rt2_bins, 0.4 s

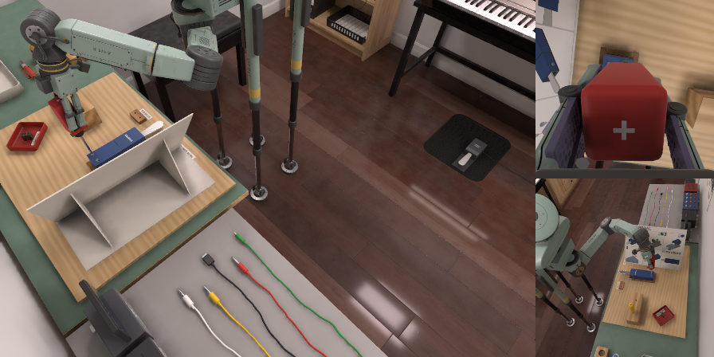R 726 94 220, 21 3 -98, 15 -99 0, 42. Base. Camera 829 976 941, -39 -42 -82, -72 69 -1

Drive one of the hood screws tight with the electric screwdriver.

0 128 128 120 128 128 128 186 128 128 128
